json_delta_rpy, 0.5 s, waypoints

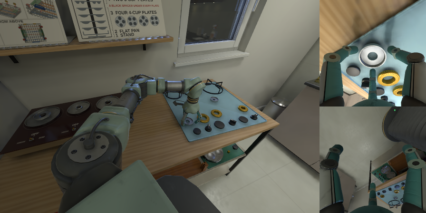R 346 -320 303, 0 0 -100, 0 100 0, 142, tips 0 -82 147, 71 41 147, -71 41 147. L 528 337 31, 0 0 -100, 40 92 0, 78, tips 0 47 147, 41 -24 147, -41 -24 147. Base. Head 50 40. Camera 80 65 560, 48 59 -65, 77 -64 0

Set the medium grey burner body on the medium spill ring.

{"right": {"position": {"x": 0.0, "y": -0.2, "z": 0.0}, "rotation": {"roll": -0.1, "pitch": -0.1, "yaw": 0.0}}, "left": {"position": {"x": -0.2, "y": 0.3, "z": -6.5}, "rotation": {"roll": 0.0, "pitch": -0.1, "yaw": 0.0}, "grip": 0.45, "thumb": {"thumb_x": 0.0, "thumb_y": -7.9, "thumb_z": 0.0}, "index": {"index_x": -6.7, "index_y": 4.3, "index_z": 0.0}, "middle": {"middle_x": 6.8, "middle_y": 4.4, "middle_z": -0.4}}, "base": {"forward": -0.2, "left": 0.1, "turn_left": 0.0}}
